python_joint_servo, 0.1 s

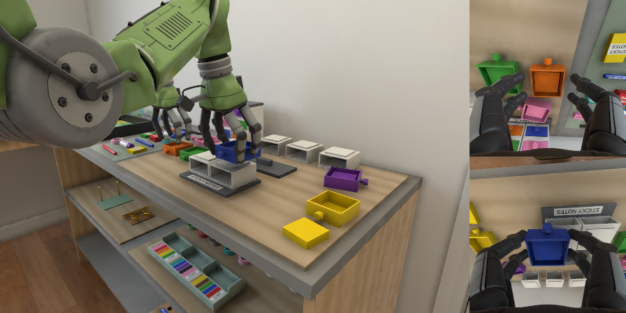R joints -23 -33 68 80 42 -131 -20, 438 -74 106, 22 -1 -98, 3 100 -1, 62, tips 18 -39 146, 18 39 147, -18 39 146, -18 -40 147. L joints 9 -4 35 84 128 138 33, 507 259 65, 12 1 -99, -6 100 0, 72, tips 18 43 147, 18 -44 147, -18 -44 147, -18 44 147. Torso joints 707. Base. Camera 56 -479 275, 66 69 -32, 72 -70 -2
right.servo_j([-0.398, -0.569, 1.185, 1.393, 0.726, -2.278, -0.346])
right.gripper.move(0.062)
right.move_thumb(0.018, -0.039, 0.146)
right.move_index(0.018, 0.039, 0.147)
right.move_middle(-0.018, 0.039, 0.146)
right.move_ring(-0.018, -0.040, 0.147)
left.servo_j([0.149, -0.061, 0.604, 1.462, 2.239, 2.404, 0.574])
left.gripper.move(0.072)
left.move_thumb(0.018, 0.043, 0.147)
left.move_index(0.018, -0.044, 0.147)
left.move_middle(-0.018, -0.044, 0.147)
left.move_ring(-0.018, 0.044, 0.147)
torso.move(0.707)
base.move(0.000, 0.000, 0.000)

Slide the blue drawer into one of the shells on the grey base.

right.servo_j([-0.543, -0.624, 1.224, 1.400, 0.716, -2.283, -0.215])
right.gripper.move(0.047)
right.move_thumb(0.018, -0.034, 0.146)
right.move_index(0.018, 0.031, 0.146)
right.move_middle(-0.018, 0.031, 0.146)
right.move_ring(-0.018, -0.031, 0.146)
left.servo_j([0.149, -0.061, 0.603, 1.463, 2.240, 2.403, 0.574])
left.move_thumb(0.018, 0.044, 0.147)
